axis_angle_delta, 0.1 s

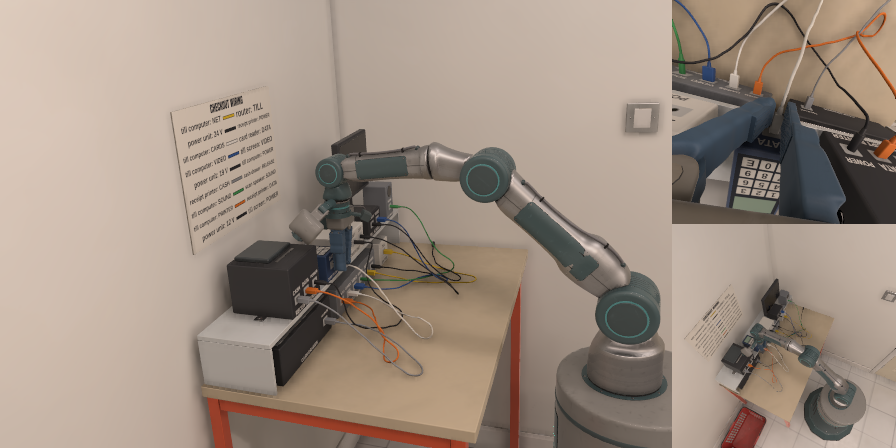R 706 32 985, 0 4 -100, -11 99 4, 13. Base. Camera -30 1352 1594, 46 -83 -31, -88 -46 -8

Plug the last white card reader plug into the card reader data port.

position: -0.1 0.0 0.1; rotation: -0.45 0.60 -0.66 0.1; gripper: 2.6
